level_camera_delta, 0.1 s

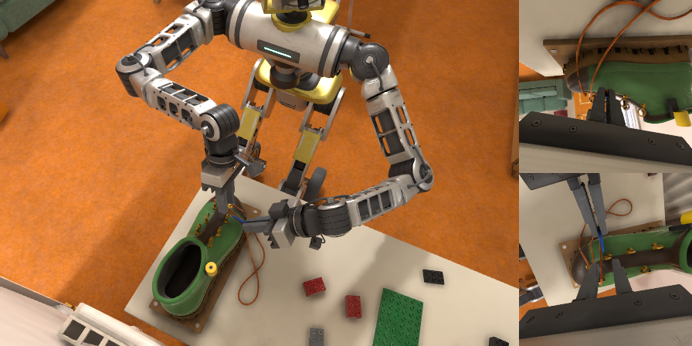R -54 716 355, 3 93 -37, -39 -32 -86, 24. L 0 751 316, -81 57 16, -40 -32 -86, 5. Base. Camera 862, 3 85 52, 100 -3 0

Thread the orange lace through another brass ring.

R492506499501503507500 L498515492502502509496
